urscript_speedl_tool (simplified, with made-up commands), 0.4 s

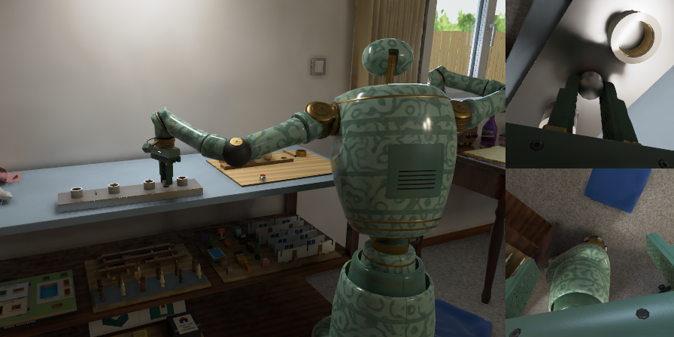R 783 351 1880, -1 100 0, 98 1 -21, 110. L -293 471 1449, 0 100 0, -72 0 70, 23. Base. Camera 522, 0 28 96, 100 -1 0

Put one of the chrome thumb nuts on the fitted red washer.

right: speedl(in_tool([0.000, 0.000, 0.000, 0.00, 0.00, 0.00]), a=5)
right: rq_move(0)
left: speedl(in_tool([0.002, -0.008, 0.000, -0.01, 0.00, 2.08]), a=5)
left: rq_move(255)
set_base([0.000, 0.000, 0.000])
